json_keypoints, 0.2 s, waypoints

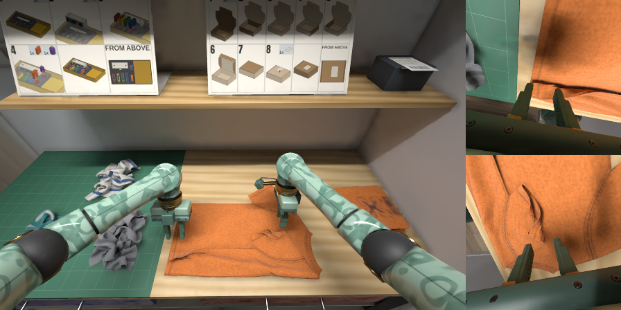R 464 -165 852, -26 0 -97, 97 0 -26, 34. L 410 184 849, -35 0 -94, 0 -100 0, 34. Base. Head 0 43. Camera 122 0 1468, 73 0 -68, 0 -100 0
{"right": {"points": [495.3, -165.1, 968.3, 438.1, -164.9, 859.4, 490.1, -165.0, 845.4]}, "left": {"points": [452.5, 184.6, 961.3, 410.4, 157.4, 849.0, 410.3, 211.1, 848.9]}, "base": [0.0, 0.0, 0.000], "head": [0.001, 0.750]}

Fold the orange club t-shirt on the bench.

{"right": {"points": [492.1, -165.0, 980.7, 445.5, -164.9, 866.9, 498.6, -164.9, 857.9]}, "left": {"points": [457.0, 184.7, 976.0, 430.4, 157.4, 859.0, 430.3, 211.1, 858.9]}, "base": [0.2, 0.5, -0.001], "head": [0.006, 0.763]}
